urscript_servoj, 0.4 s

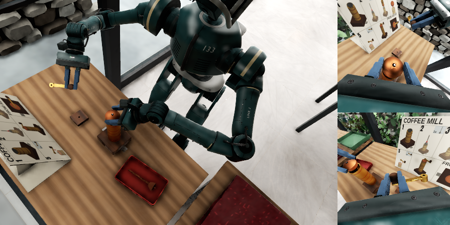R joints 18 56 -3 118 -106 64 -8, 506 -274 1002, 68 48 -56, 59 -81 1, 20. L joints 78 28 -79 103 -104 47 8, 489 -77 992, 28 -73 -62, -93 -37 2, 53. Torso joints 361. Base. Camera 769 242 1754, -49 -19 -85, -60 78 17
servoj([0.3208, 0.9768, -0.0532, 2.0611, -1.8584, 1.1085, -0.1328]) # right
rq_move(208) # right
servoj([1.3685, 0.4828, -1.3747, 1.7998, -1.8138, 0.8118, 0.1352]) # left
rq_move(131) # left
set_torso([0.361])
set_base([0.000, 0.000, 0.0000])

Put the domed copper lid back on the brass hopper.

rq_move(255) # right
servoj([1.3580, 0.4837, -1.3797, 1.8008, -1.8259, 0.8037, 0.1357]) # left
rq_move(154) # left
